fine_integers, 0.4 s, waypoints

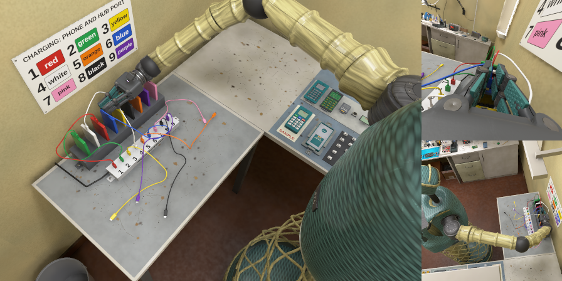R 901 -225 186, 33 93 -14, 94 -34 1, 11. Camera 382 350 1117, 11 -52 -84, -94 -32 7
90108,-22514,18647,-15744,-11200,-13777,1142

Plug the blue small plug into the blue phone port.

89817,-23166,18337,-16216,-11569,-13392,904
